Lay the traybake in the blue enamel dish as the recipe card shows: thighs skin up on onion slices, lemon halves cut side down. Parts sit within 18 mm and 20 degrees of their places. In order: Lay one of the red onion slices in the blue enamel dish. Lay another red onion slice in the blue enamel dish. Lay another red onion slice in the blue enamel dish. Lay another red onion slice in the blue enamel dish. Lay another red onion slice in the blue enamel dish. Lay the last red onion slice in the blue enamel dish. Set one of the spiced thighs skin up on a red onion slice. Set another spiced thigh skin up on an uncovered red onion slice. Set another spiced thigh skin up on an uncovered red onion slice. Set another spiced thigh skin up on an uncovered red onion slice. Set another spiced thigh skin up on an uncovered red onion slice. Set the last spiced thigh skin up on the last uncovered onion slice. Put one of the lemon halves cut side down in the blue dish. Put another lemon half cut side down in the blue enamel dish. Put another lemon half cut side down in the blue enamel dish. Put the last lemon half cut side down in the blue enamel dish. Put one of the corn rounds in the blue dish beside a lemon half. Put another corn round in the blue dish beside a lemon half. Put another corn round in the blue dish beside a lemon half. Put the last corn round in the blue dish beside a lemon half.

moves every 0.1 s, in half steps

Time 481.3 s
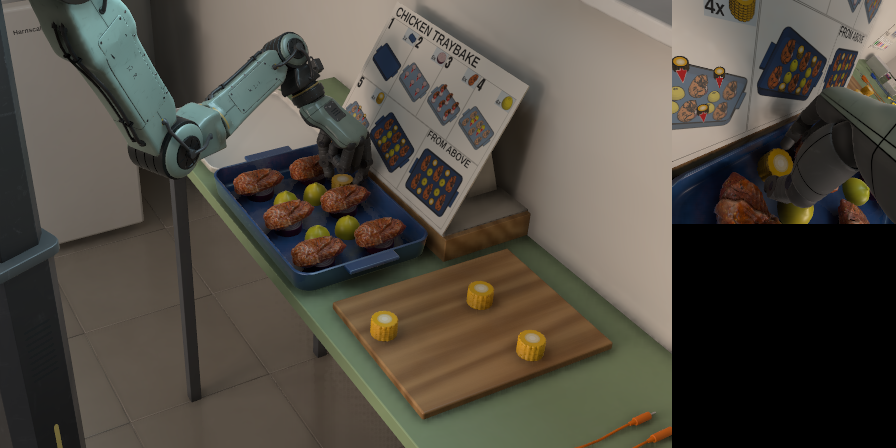C534 R505751660500600500586500449027t519524649i520588650m508554576r487552567e429704600

R504446476500496500500t500497500m500499503r500499502
R507452452500490500500i500501500m500499507r500497507
R510470424500484500500i500501500m500500507r500497508
R513488406500480500500m500500507r500498508
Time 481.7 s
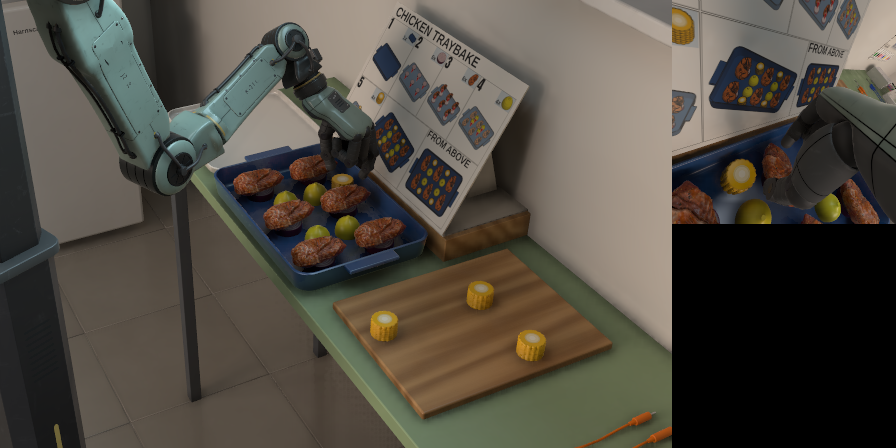C534 R506743648500600500590500457030t519522649i520590650m508553583r487549575e427707593

R514498398498480501500m499500507r500499505
R512500399498480501500r500500504
R513500400500480500500m500500503r500500502
R513500400500480500500m500500502
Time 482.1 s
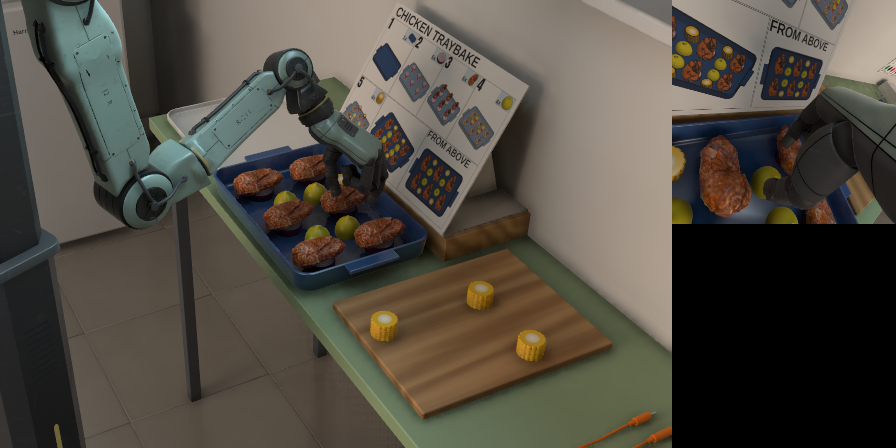C534 R509743625499600500596501472030t519522649i520590650m508553589r487549579e419712577

R513500400499480498500
R513500400499480498500
R513500400499480498500
R513502400499480498500
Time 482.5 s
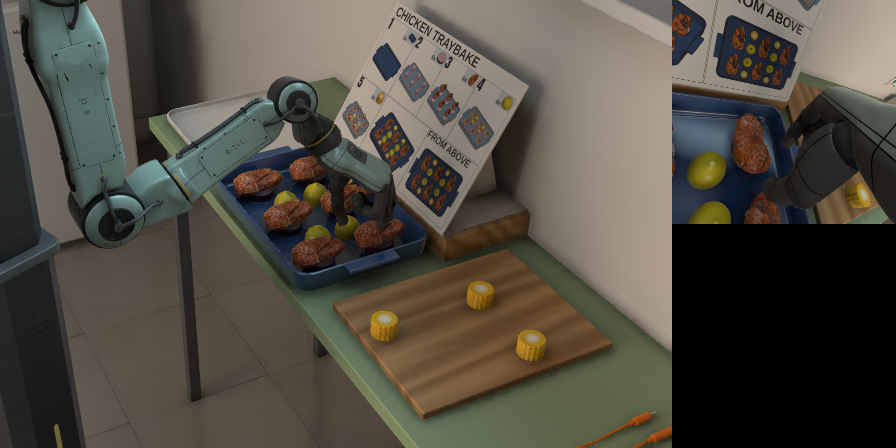C534 R512743603500600500599500488030t519522649i520590650m508553590r487549579e411714566

R512502402500482500500
R513500403500482500500
R513500406499480498500
R513500406499480498500
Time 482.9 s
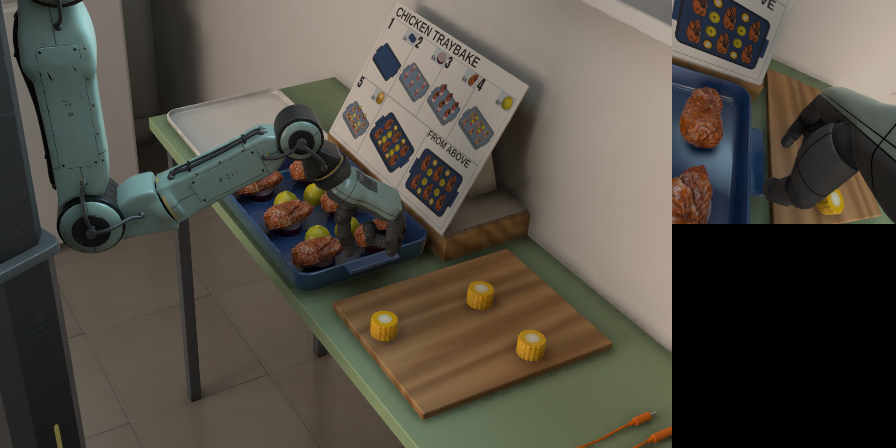C534 R515743582500600501600500504030t519522649i520590650m508553590r487549579e405714563

R512500404499482498500
R514500405499482498500
R513502409497482500500
R512504414498482501500
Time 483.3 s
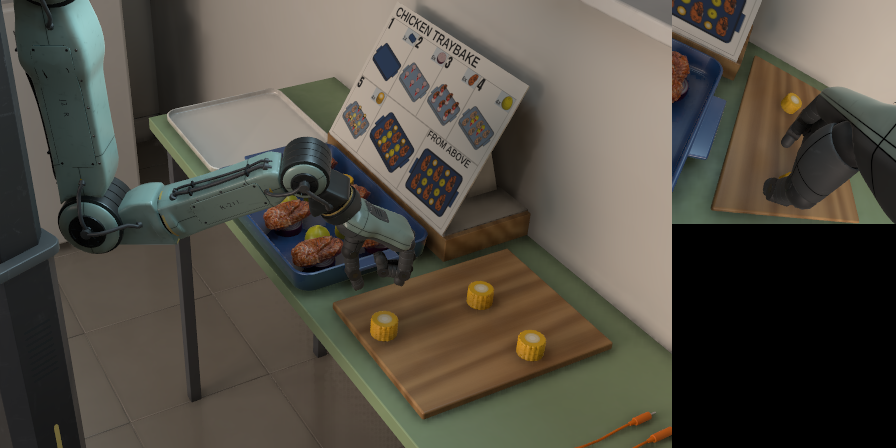C534 R518743561500600500598500518030t519522649i520590650m508553590r487549579e408714563

R511506429498486501500
R508506447499490498500
R503504469499494498500
R499502490498498501500
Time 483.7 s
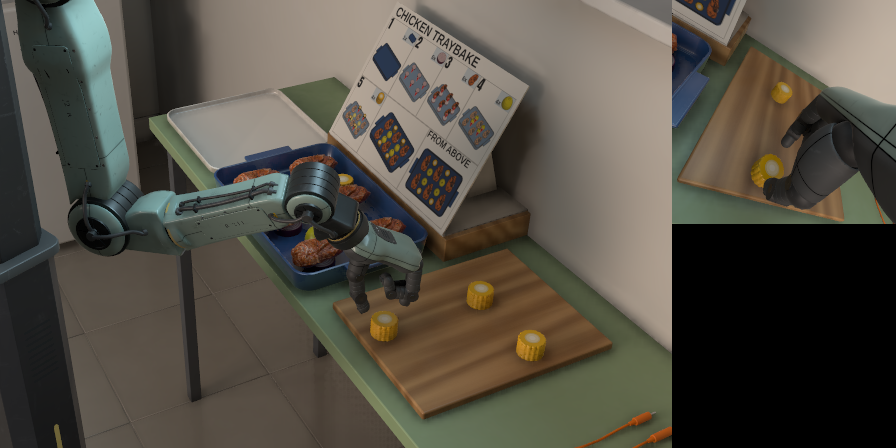C534 R519744551500600501597499525030t519522649i520590650m508553590r487549579e412714561

hold
hold
R501520502t501499500i500501500
R500540500t501496500i500504500
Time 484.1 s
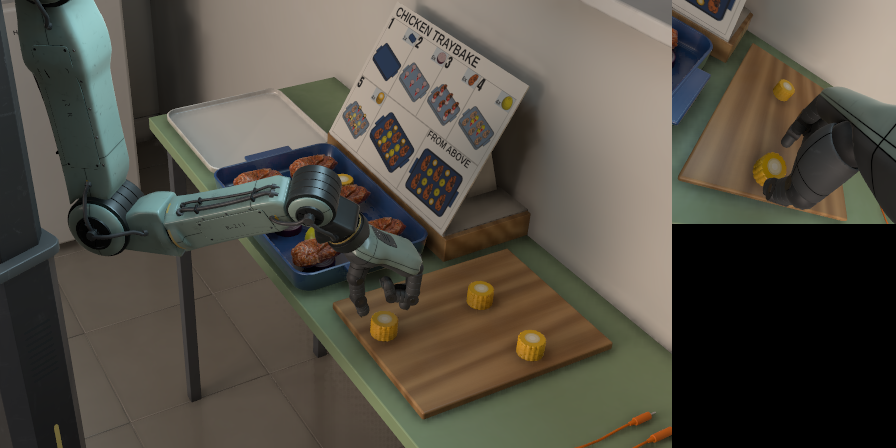C534 R519747551500600500597500525031t519522649i520591650m508553590r487549579e412714561

R498540501
R498530501t500497500
R498518501
hold
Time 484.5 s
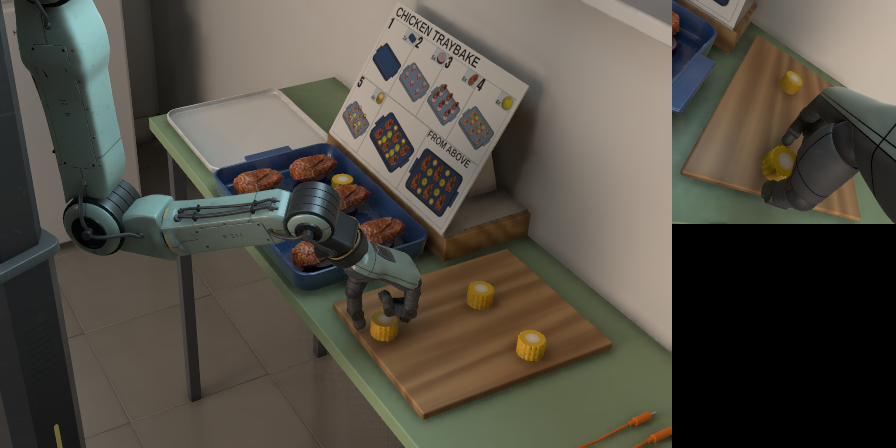C534 R519753551500600500597500525036t520518649i520594650m508553590r487549579e411714562

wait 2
Rt500504500i500497500
Rt500508500i500493500
Rt500511500i500490500
Rt500510500i500490500
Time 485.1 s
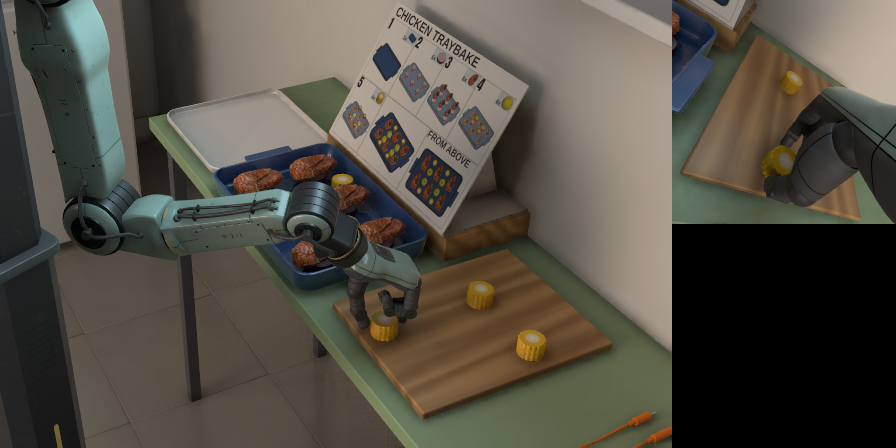C534 R519753551500600500597500525023t520527649i520586650m508553590r487549579e410714562

Rt500502500i500497500m500500499
Rt500505499i500494499m500500496r500500497
Rt500508498i501491498r500500496
Ri501492498m500500496
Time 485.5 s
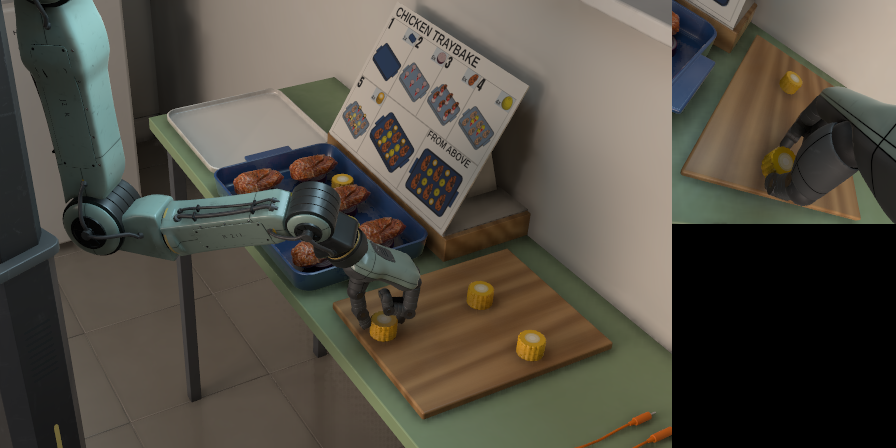C534 R519753551500600500597500525021t519528649i520585650m508553586r487549576e410714562

R498486504500498500500t501511498i502490498m500500496r500500497
R495462509500496500500i501490498m500500496r500500497
R482448528500488500500m500500496r500500497
R461452559500476500500t501510498m500500496r500501497
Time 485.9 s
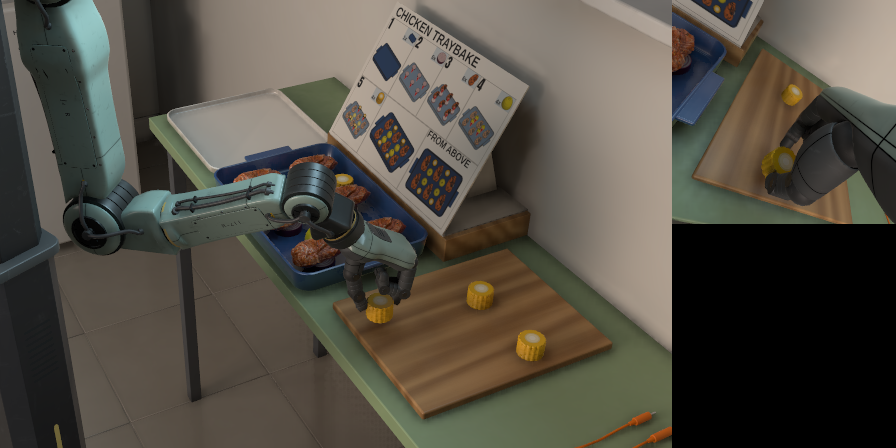C534 R516745556500600500595500532021t519529649i520584650m508553581r487549573e410714562

R447464580500468500500m500500496r500501497
R442476590500464500500
R439488592501462502500m500501497r500501497
R439496592501460502500
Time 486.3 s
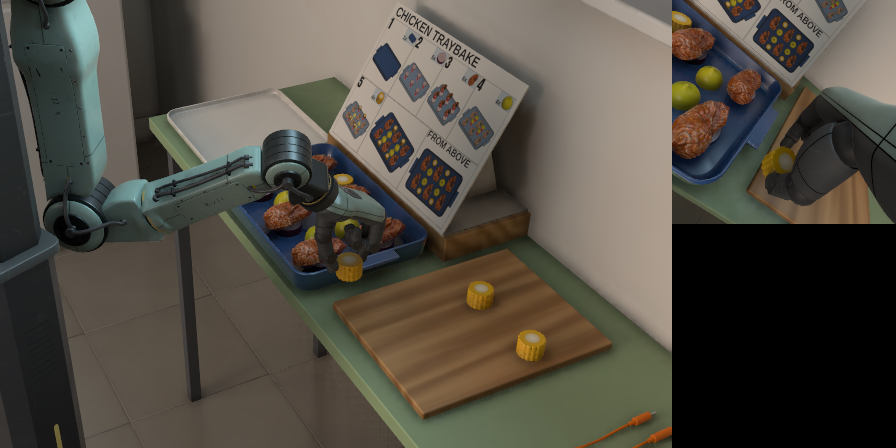C534 R503740576501600499583500556021t519529649i520584650m508553577r487550569e402714564

R442500593501460502500
R442500593503462503500r499501499
R439502592503462503500
R439500592503462500500
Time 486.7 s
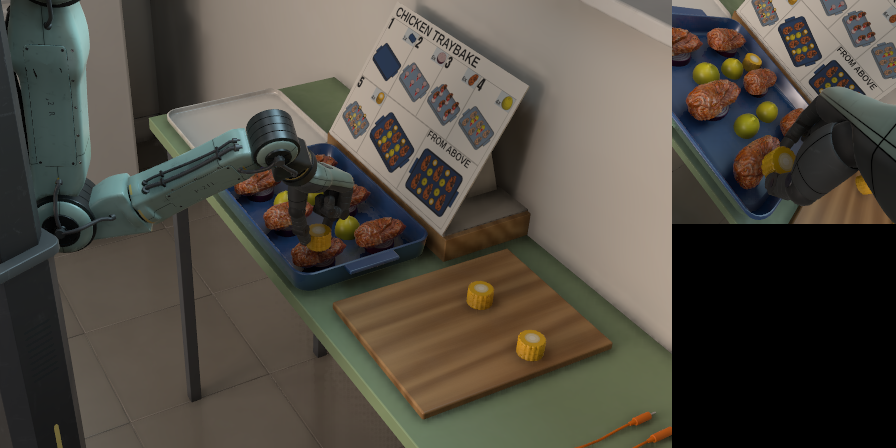C534 R490740596500600499563501578021t519529649i520584650m508554576r486551568e396714563

R440500594503462500500
R440502594503462500500
R442502593504462502500
R440500594503460503500
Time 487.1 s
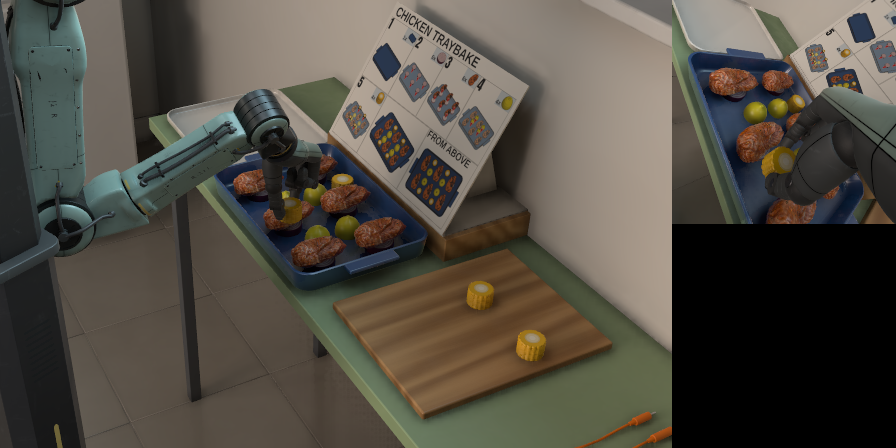C534 R477740617500600499538501592021t519529649i520584650m508554576r486551568e394713560

R442502590501462502500
R445504585503464500500
R452506574504470502500
R464506556503478503500
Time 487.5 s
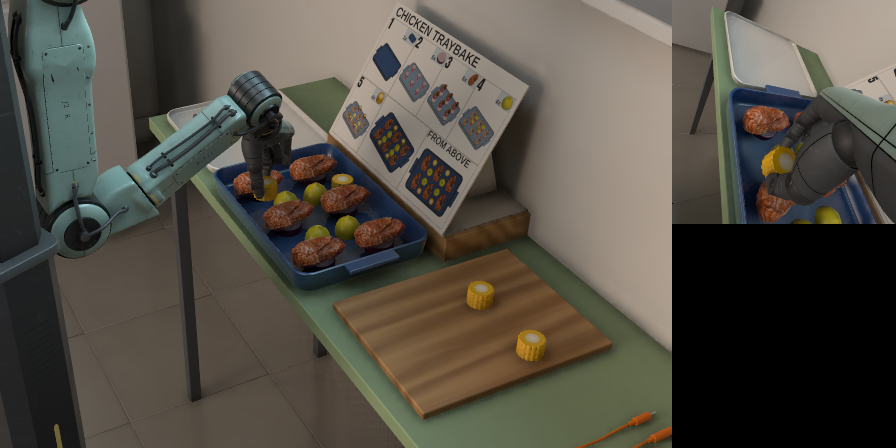C534 R466741634500600499514501599021t519529649i520584650m508554576r486551568e399714559

R479506534501486502500
R492504515
R498502504503498500500
R500500500
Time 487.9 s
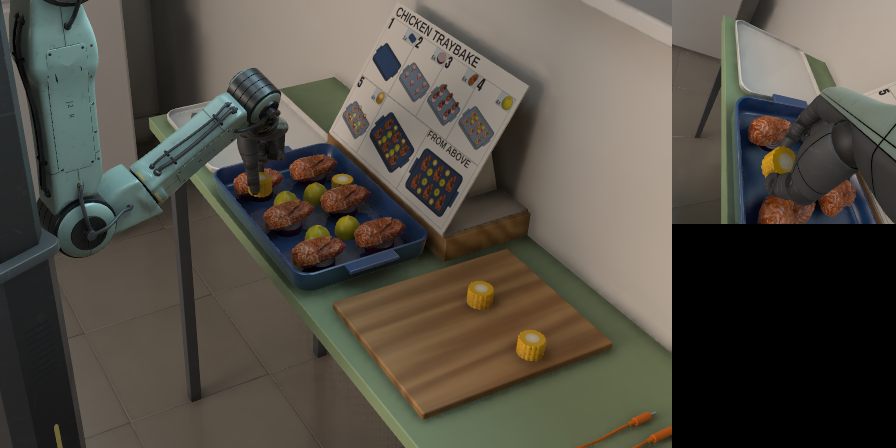C534 R464742637500600500510500600021t519529649i520584650m508554576r486551568e400714560

hold
R500510500
R497528500
R497540500
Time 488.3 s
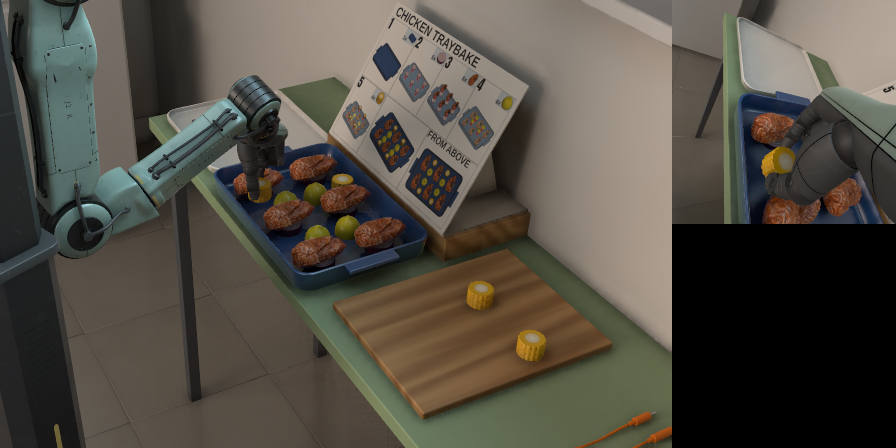C534 R464746637500600500510500600021t519529649i520584650m508554576r486551568e399714559

R497546500
R500542500
R500534500
R500522500
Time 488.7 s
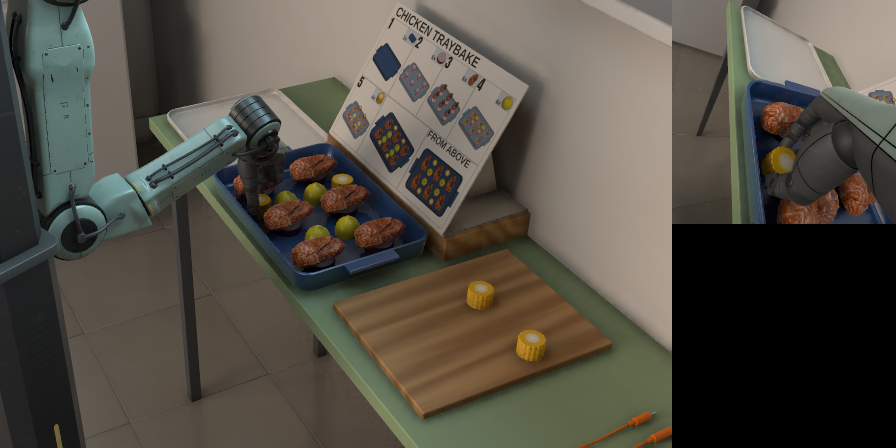C534 R464754637500600500510500600021t519529649i520584650m508554576r486551568e397714558

R499510498
hold
hold
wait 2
R501502502t501508499i501493499
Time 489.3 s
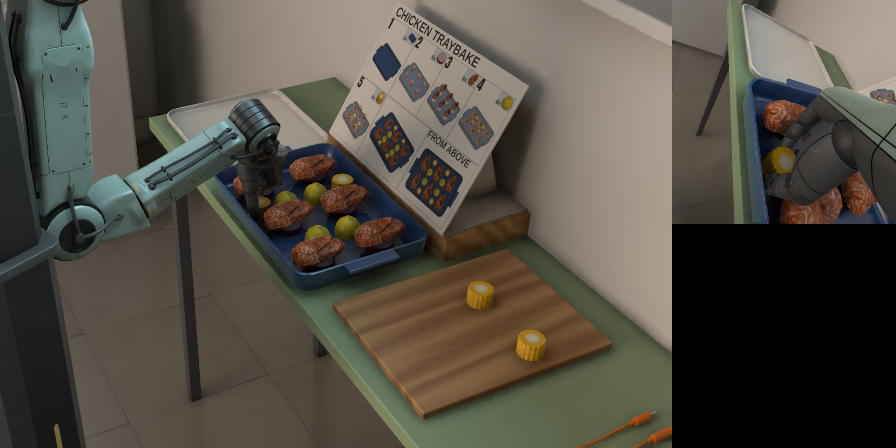C534 R464755637500600500510500600021t519529649i520584650m508554576r486551568e396713557

Rt500503500i500498500
R500502500t500499500i500501500
hold
Rt500499500
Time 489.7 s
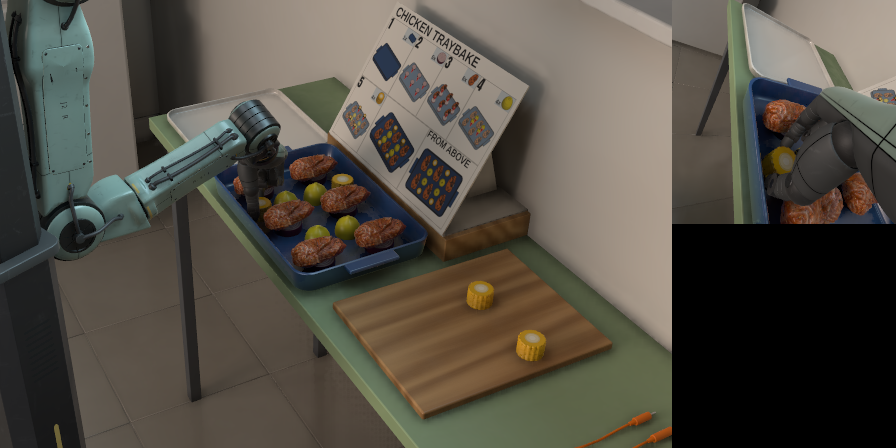C534 R464755637500600500510500600023t519527649i520586650m508554576r486551568e397713557

R500496500t500499500i500501500
R500472500t500497500i500503500
R503450497500502500500t500496500i500504500
R524444485500510500500t500496500m500499503r500499503
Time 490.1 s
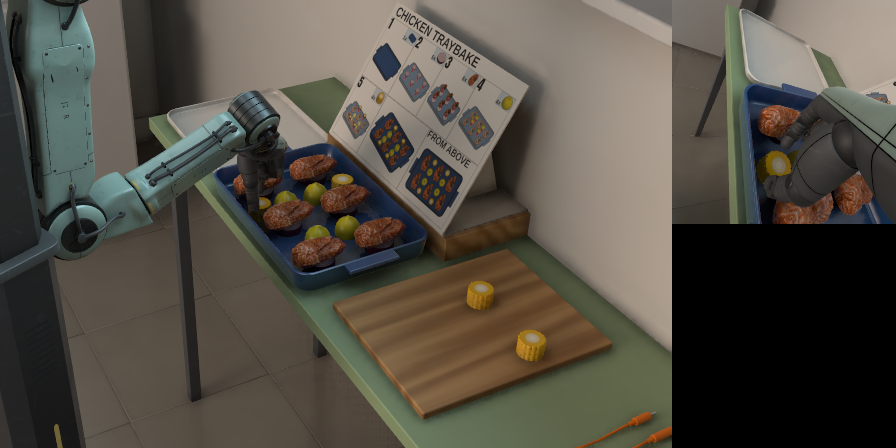C534 R464750637501600500510500599027t519525649i520589650m508554576r486551568e397714558

R548454467500518500500i500501500m500499508r500499506
R571472454498524501500m500498509r501499506
R583490446498530501500m500499508r501499507
R588498443500532500500m500500506r500499506
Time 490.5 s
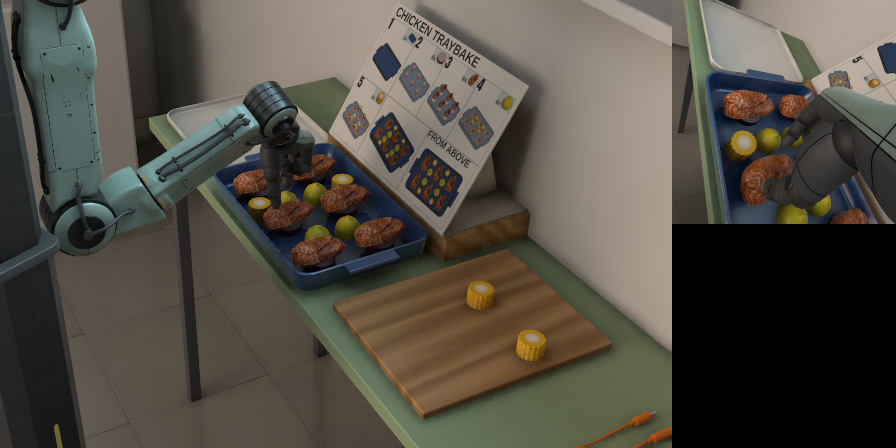C534 R478743627500600500528500596029t519522649i520590650m508552585r487550575e401714561

R589500441500532500500r500499505
R589500441497532500500
R589500441497532500500
R589500441499532498500
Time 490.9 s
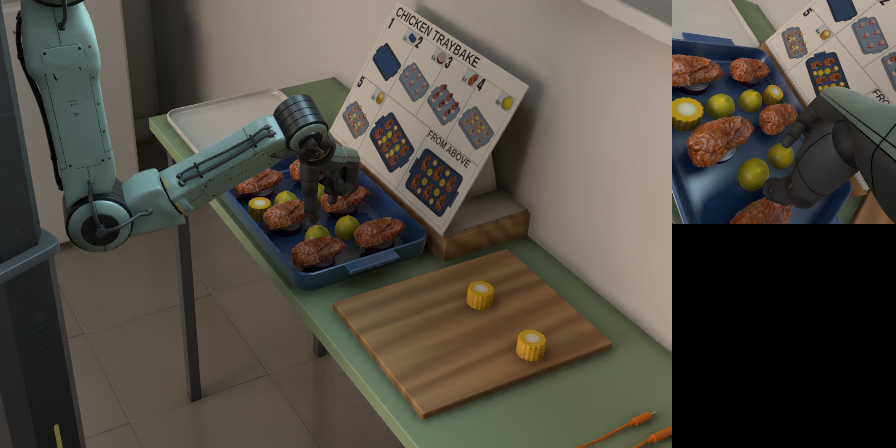C534 R497743614499600501550500587030t519522649i520590650m508552589r487549580e409714564

R589502441497532497500
R589500441497532497500m500500501
R589500441499534498500
R590500443499534498500
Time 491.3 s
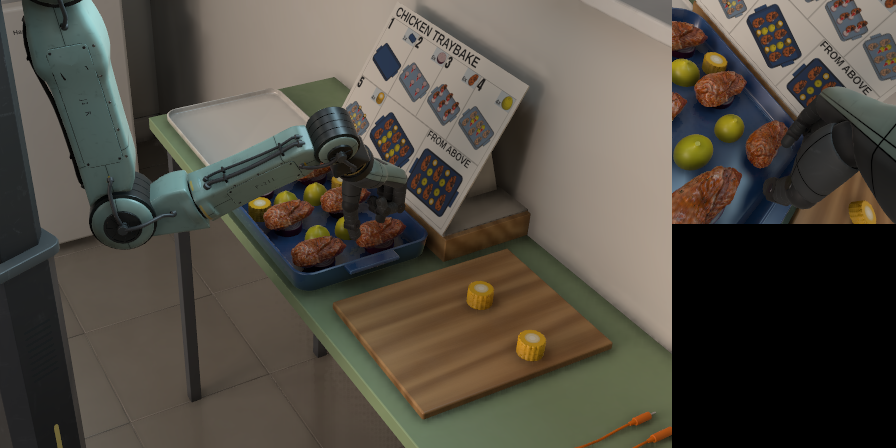C534 R517743601499600501570500572029t519522649i520590650m508552589r487549580e419713565

R591502440499532498500
R591500440499532498500
R589500441499532498500
R589502441497532497500
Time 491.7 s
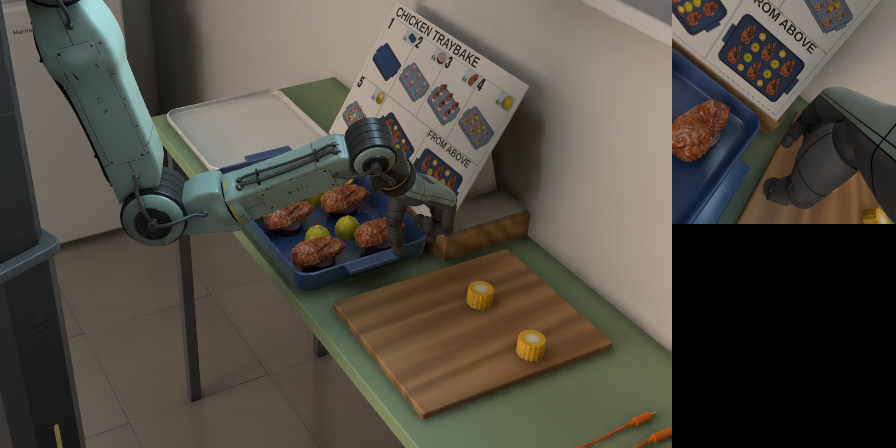C534 R537743588499600501585500553029t519522649i520590650m508552590r487549580e432710564

R588502443497532497500
R583502446499532498500
R576504450499528498500
R560506460499522498500
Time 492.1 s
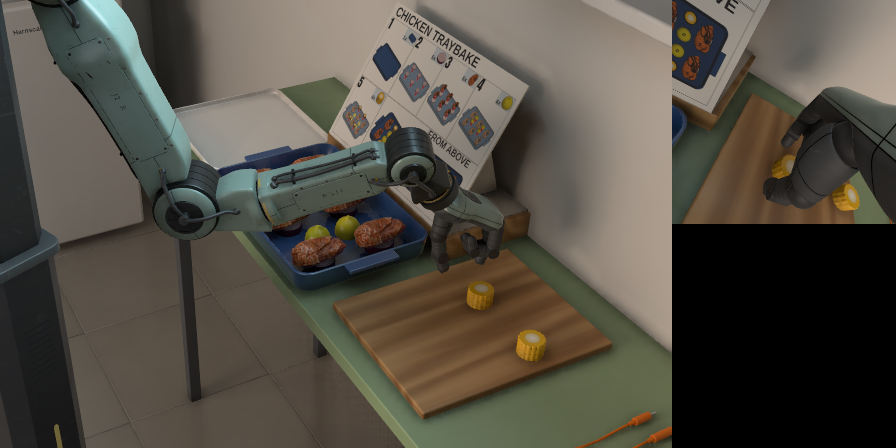C534 R555743576499600501595501532029t519522649i520590650m508552590r487549580e445706563

R544506471499516498500
R524506485
R507502496497504497500
hold
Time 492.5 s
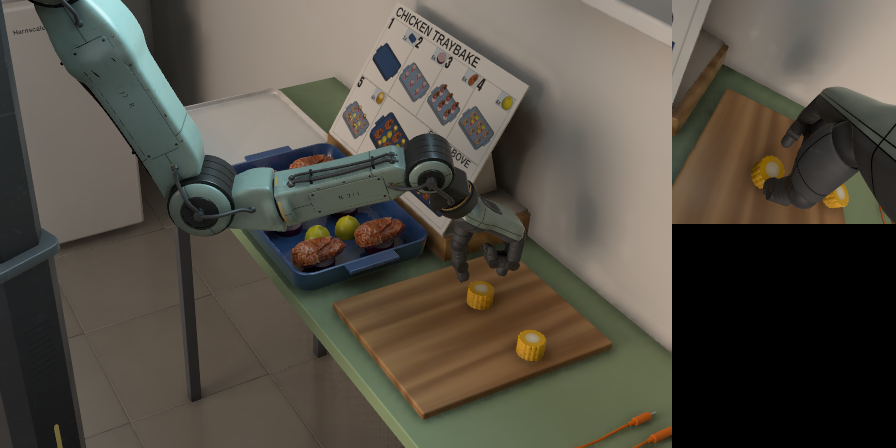C534 R561744572500600500597500524029t519522649i520590650m508552590r487549580e449704562

hold
R499520498t500498500i500502500
R497540497t500496500i500504500
R497542497
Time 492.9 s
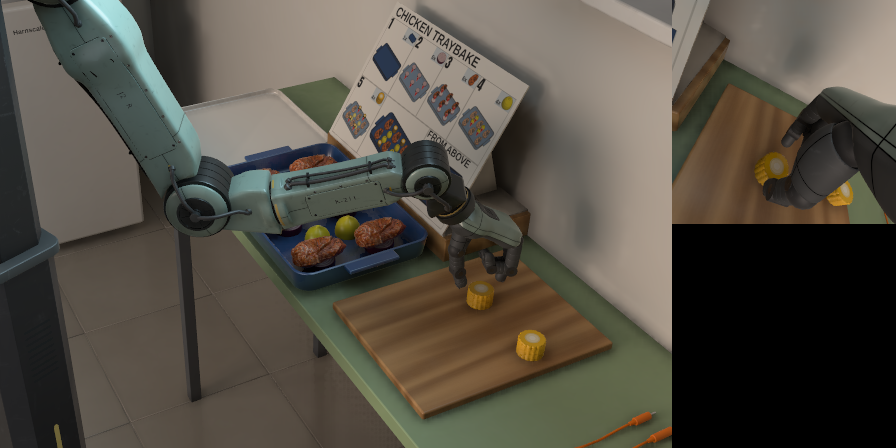C534 R561749572500600500597500524032t519521649i520592650m508552590r487549580e448705562

R500530497
R500516500
hold
hold
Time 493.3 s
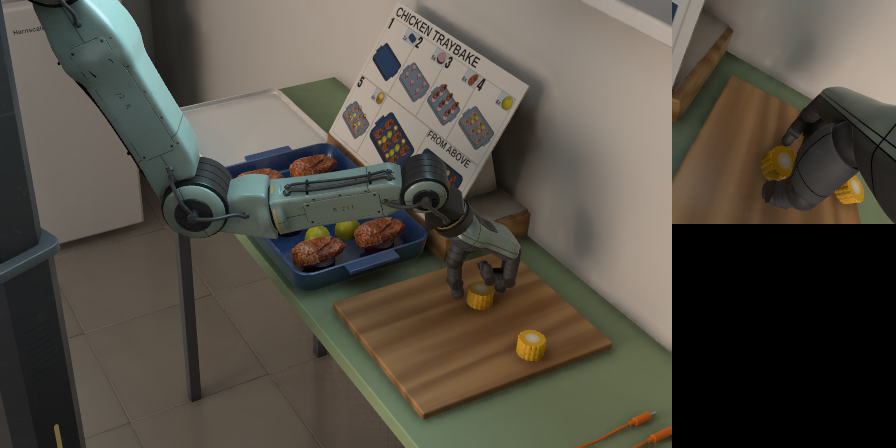C534 R561753572500600500597500524035t519519649i520594650m508552590r487549580e447705562

R500500500
Rt501503500i500499500
Rt501507500i500495500
Rt500510500i500492500
Rt500510500i501490500
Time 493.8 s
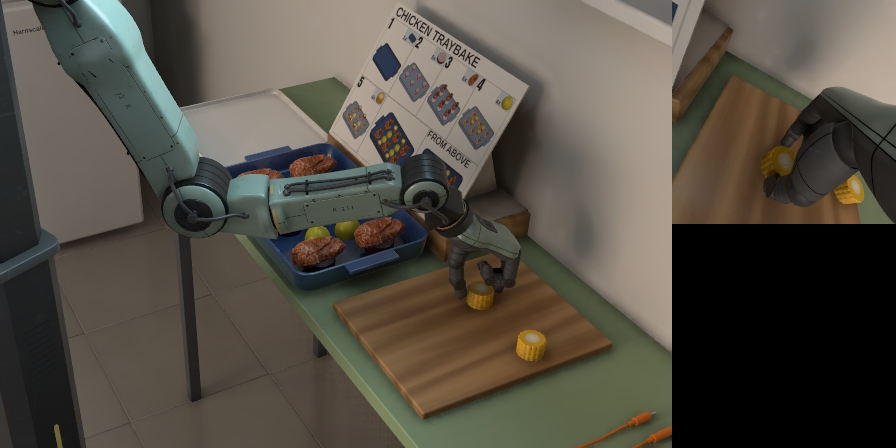C534 R561753572500600500597500524024t520527649i520588650m508552590r487549580e447705562

Rt500504500i500496500
Rt500499500i499500500
Rt500503499i500496499m500500499r500500499
Rt501507498i501492498m500500496r500500496
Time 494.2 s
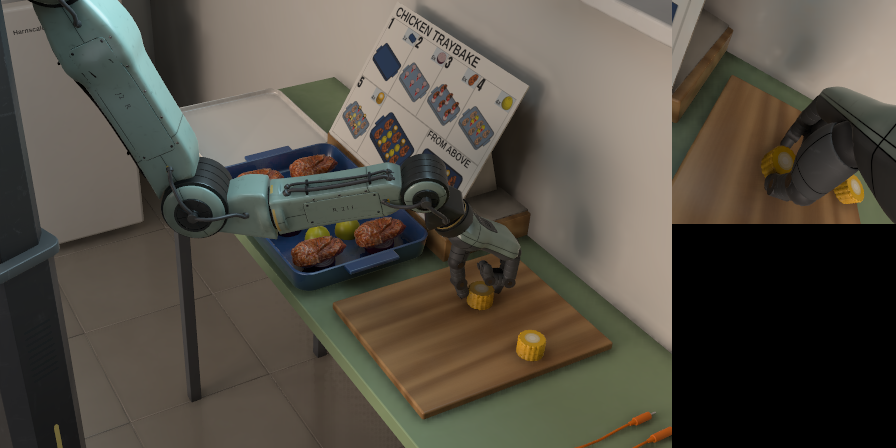C534 R561753572500600500597500524022t520528649i520586650m508552589r487549579e447705562

R500496500t501509498i502490498
R497476505m500500496r500500496
R490456513500504500500t501509498i501491499m500500496r500500497
R474450540500514500500t500509498m500500496r500500497
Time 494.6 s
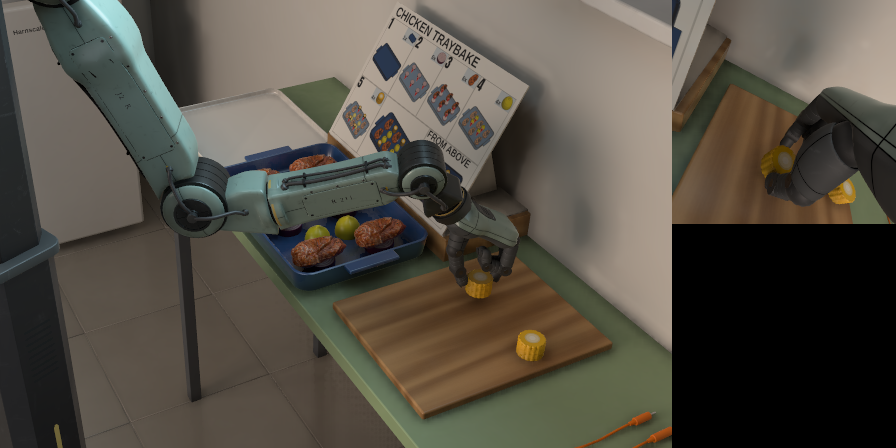C534 R559746574500600500598500521021t520529648i520585650m508552583r487549574e446705563

R456456566501524502500m500500496r500501497
R446468582500530500500m500500496r500501497
R442480587498532501500
R441492588500532503500m500500496r500501497
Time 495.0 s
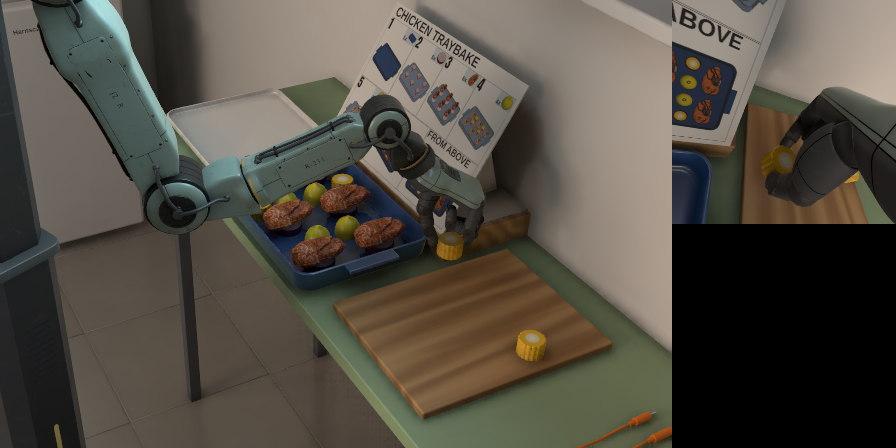C534 R547740592500600500600500498021t519529648i520585650m508552579r487550571e437709569

R442498587501532502500
R441500588500532500500
R442500590498532501500m500502499r500501498
R442502590500532503500
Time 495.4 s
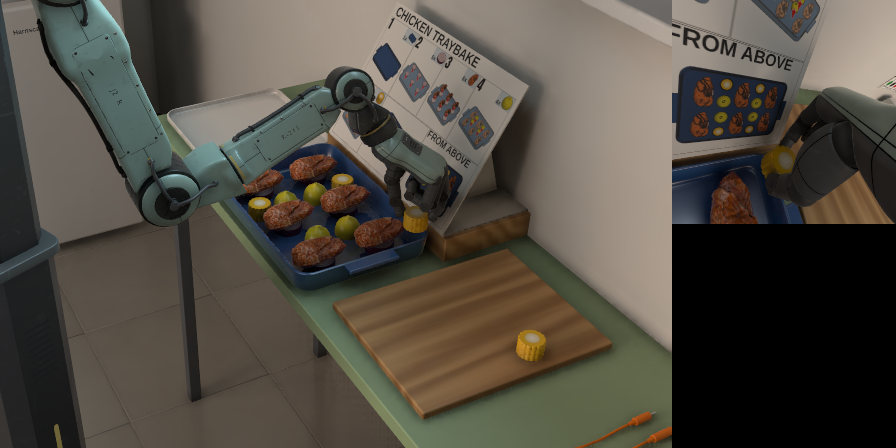C534 R534740611501600500596499473021t519529648i520585650m508553576r486551568e431710576

R442502587500532503500
R447504580500530503500
R452504574501526502500
R462506558501520502500
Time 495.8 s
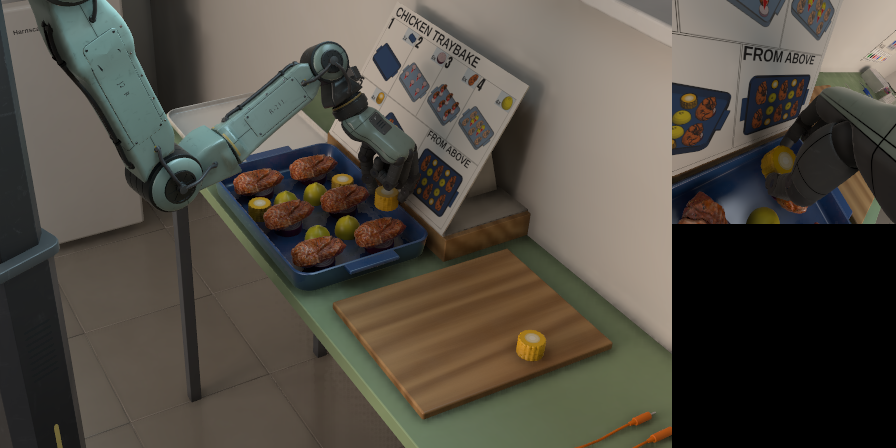C534 R523741628501600500588499453022t519529648i520585650m508554576r486551567e431709584

R474506540498514501500
R487504522498508501500
hold
R500500500
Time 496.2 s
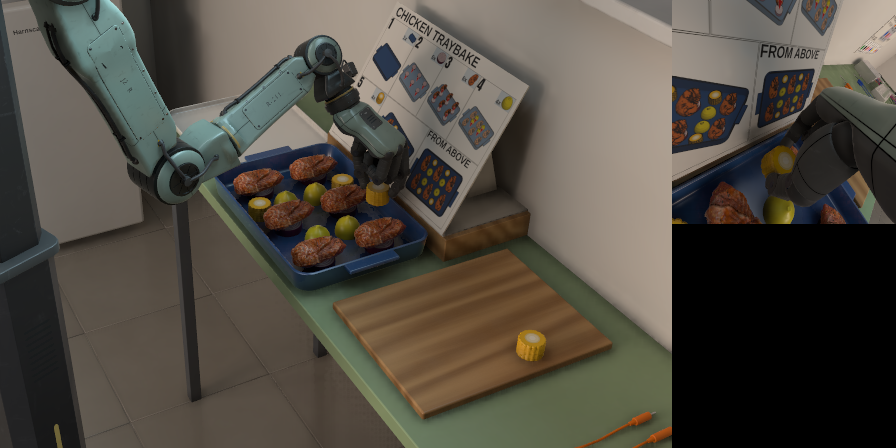C534 R520742632501600499586499448022t519529648i520585650m508554576r487551567e431708588

Rt502509499
R500502500501500502500
R501518502
R500536503
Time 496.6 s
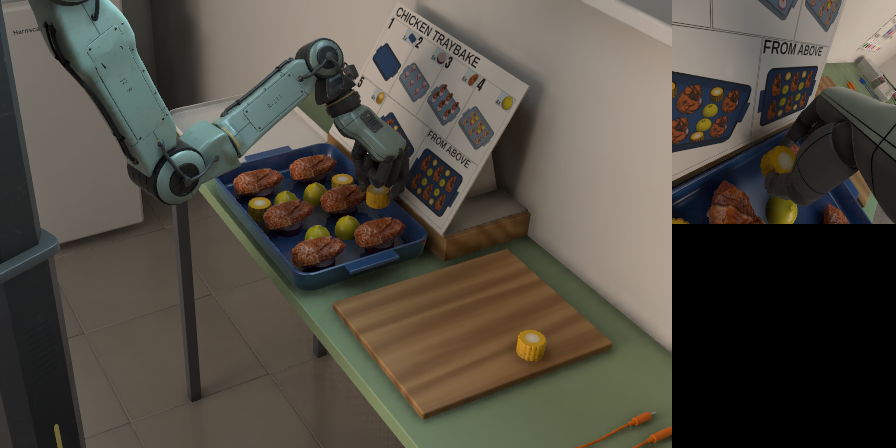C534 R520744633500600500586500448022t520529649i520585650m508554576r487551567e431708588

R500546503500498500500
R498546501
R500538500
R500528500
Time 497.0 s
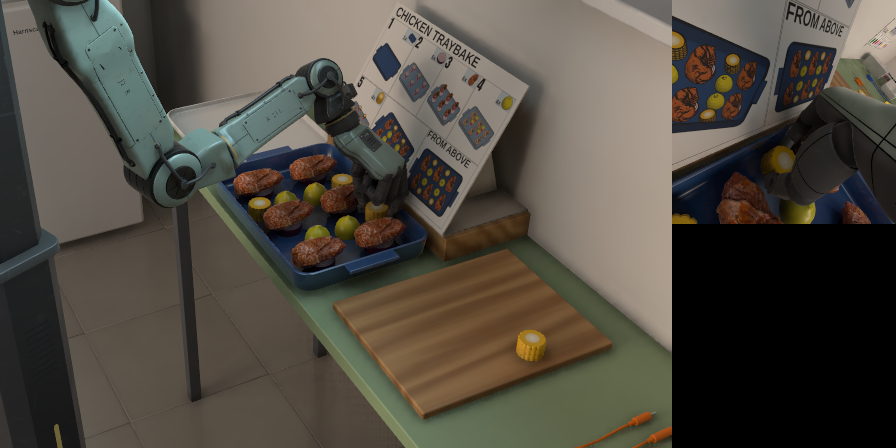C534 R520754633500600500586500449022t520529649i520585650m508554576r487551567e430708587

R500514500
hold
hold
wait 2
R500502500t500504499i500495499
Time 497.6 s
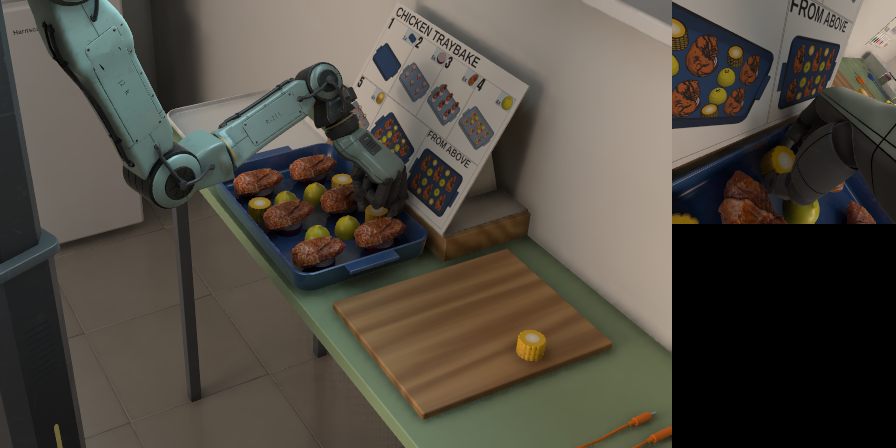C534 R520755633500600500586500449022t520529649i520585650m508554576r486551567e430708586

R500504500t501500500i500499500
Rt500499500i500501500
hold
Rt500499500i500501500
R500496500i500501500
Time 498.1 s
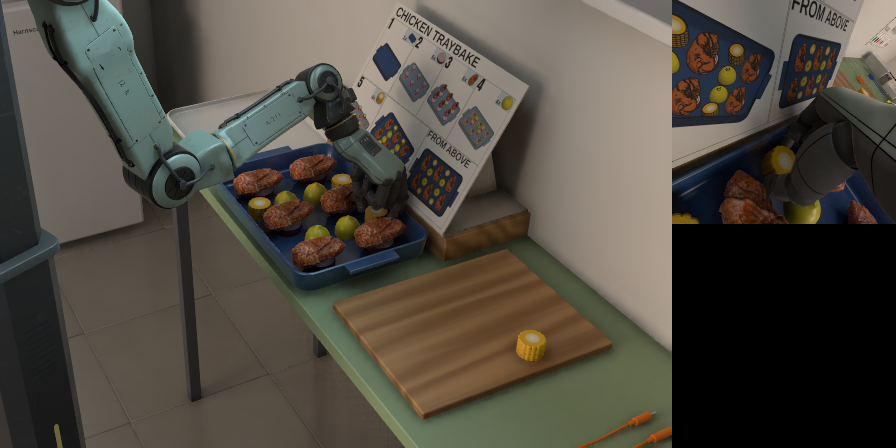C534 R520755633500600500586500449025t520527649i520587650m508554576r487551567e430708586

R502474499t500496500i500505500
R505450493i500504500
R522448466500492500500t500496500i500502500m500499502r500499502
R538458437500484500500m500499506r500498506
